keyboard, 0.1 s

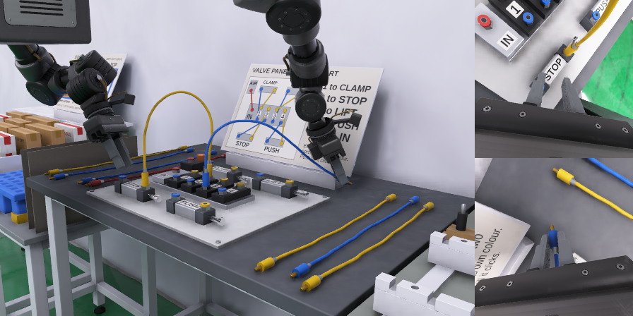R 262 303 1071, 43 90 10, 7 8 -99, 14. L -276 266 1058, 45 86 -25, -27 -13 -95, 29. Camera 345, 0 23 97, 100 -1 0

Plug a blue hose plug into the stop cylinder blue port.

R> a15 r5 w2 i1 e3 j5 x14 L> a13 f3 w14 k1 q2 j5
